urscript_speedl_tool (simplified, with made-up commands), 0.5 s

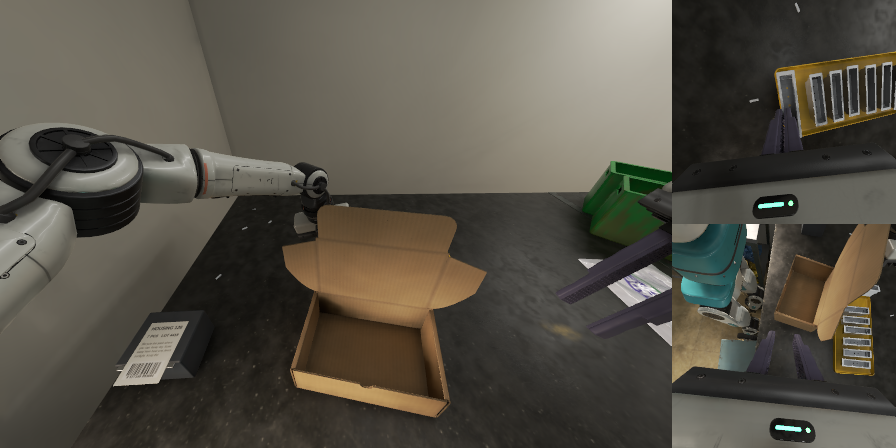R 306 247 156, -50 87 -1, -1 0 100, 34. L 0 445 448, 21 97 16, 97 -22 4, 3. Base. Head 0 37. Camera 531, 0 60 80, 100 0 0

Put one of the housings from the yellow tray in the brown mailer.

right: speedl(in_tool([0.000, 0.000, 0.000, 0.00, 0.00, 0.00]), a=5)
right: rq_move(187)
left: speedl(in_tool([-0.010, -0.231, -0.144, 0.02, -0.05, 0.05]), a=5)
left: rq_move(255)
set_base([0.000, 0.000, 0.000])
set_head([0.00, 0.00])
